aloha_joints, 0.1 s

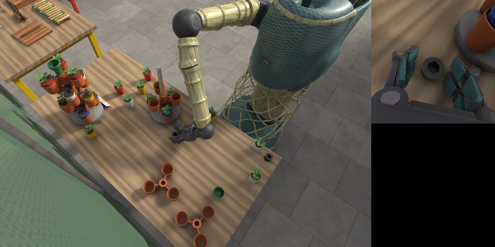R joints 110 0 35 99 82 75 156, 751 -75 34, 35 -63 -69, -88 -48 0, 62. Torso joints 580. Base. Camera 1062 402 1129, -32 -39 -86, -78 63 0
[1.921, 0.008, 0.607, 1.728, 1.427, 1.310, 2.728, 0.55, 0.580, 0.000, 0.000, 0.000]

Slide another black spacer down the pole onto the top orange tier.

[1.922, 0.010, 0.610, 1.729, 1.428, 1.310, 2.739, 0.19, 0.580, 0.000, 0.000, 0.000]
